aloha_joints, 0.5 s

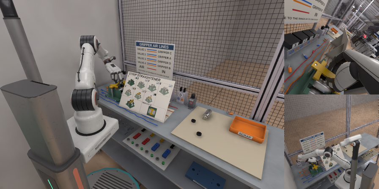R joints -30 41 74 -66 117 100, 609 177 134, -2 -5 -100, -26 -96 5, 24, tips 22 44 176, 34 89 178, 9 89 178, -14 58 81, -31 58 74. Torso joints 571. Base. Camera -408 -561 640, 80 39 -45, 43 -90 -2
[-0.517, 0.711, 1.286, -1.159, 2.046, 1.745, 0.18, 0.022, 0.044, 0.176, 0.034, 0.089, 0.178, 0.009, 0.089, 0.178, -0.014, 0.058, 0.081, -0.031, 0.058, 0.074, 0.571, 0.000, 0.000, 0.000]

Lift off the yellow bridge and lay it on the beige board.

[-0.518, 0.689, 1.257, -1.200, 2.116, 1.684, 0.07, 0.024, 0.069, 0.168, 0.032, 0.078, 0.174, 0.008, 0.076, 0.173, -0.015, 0.061, 0.079, -0.030, 0.059, 0.073, 0.571, 0.000, 0.000, 0.000]
